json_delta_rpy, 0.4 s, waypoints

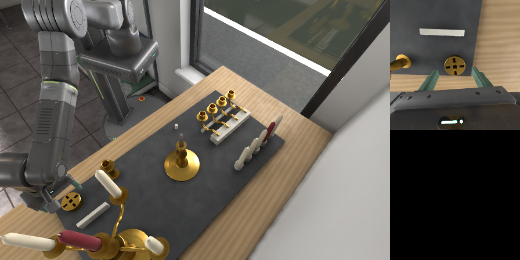R 228 -692 76, 0 0 -100, -34 -94 0, 82. Camera 649 -738 742, -16 54 -83, 94 33 4

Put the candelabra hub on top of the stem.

{"arm": {"position": {"x": 3.7, "y": -0.4, "z": -38.7}, "rotation": {"roll": -0.4, "pitch": -0.4, "yaw": 0.5}}}
